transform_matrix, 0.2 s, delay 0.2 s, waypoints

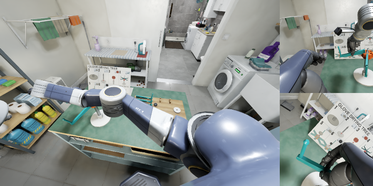R 663 110 1077, 3 -1 -100, 88 -48 4, 4, tips 16 36 124, 25 55 126, 7 56 125, -10 43 56, -22 42 51. L 515 351 1168, 15 -58 -80, -92 21 -32, 96, tips 15 12 123, 21 -106 124, 4 -106 125, -13 -107 122, -28 -104 102. Base. Camera 107 -39 1533, 63 -36 -69, -50 -87 0
right matrix: 0.482 0.875 0.034 0.663 0.876 -0.482 -0.013 0.110 0.005 0.036 -0.999 1.077; gripper: 0.004; thumb: 0.016 0.036 0.124; index: 0.025 0.055 0.126; middle: 0.007 0.056 0.125; ring: -0.010 0.043 0.056; little: -0.022 0.042 0.051
left matrix: -0.360 -0.922 0.147 0.515 -0.785 0.213 -0.582 0.351 0.505 -0.324 -0.800 1.168; gripper: 0.096; thumb: 0.015 0.012 0.123; index: 0.021 -0.106 0.124; middle: 0.004 -0.106 0.125; ring: -0.013 -0.107 0.122; little: -0.028 -0.104 0.102
base: 0.000 0.000 0.000

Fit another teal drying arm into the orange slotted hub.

right matrix: 0.475 0.879 0.034 0.663 0.880 -0.475 -0.013 0.110 0.004 0.036 -0.999 1.069; gripper: 0.000; thumb: 0.020 0.060 0.114; index: 0.021 0.040 0.120; middle: 0.005 0.045 0.119; little: -0.021 0.041 0.051
left matrix: -0.360 -0.921 0.150 0.516 -0.786 0.213 -0.581 0.351 0.503 -0.327 -0.800 1.168
